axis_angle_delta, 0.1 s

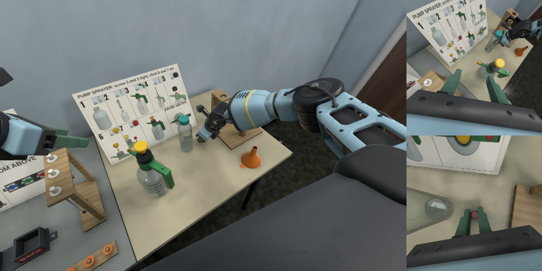R 641 -244 779, 38 21 -90, 52 -86 1, 17. L 509 130 1088, 41 -47 -78, -74 -67 2, 58. Base. Head -24 47. Camera 147 -32 1384, 62 -28 -74, -41 -91 0

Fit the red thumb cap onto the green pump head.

right position: 0.0 0.0 1.2; rotation: -0.85 -0.51 -0.13 0.1; gripper: 0.0
head: 0.1 0.0
